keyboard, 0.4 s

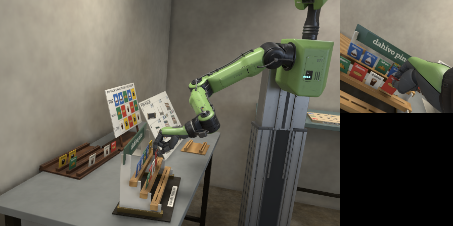R -14 409 1051, -41 91 -1, -90 -41 17, 0, tips 20 49 120, 20 60 125, 5 35 76, -9 33 67. Base. Camera 552, 2 23 97, 100 -7 0

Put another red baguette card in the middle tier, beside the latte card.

> a1 f6 k1 l1
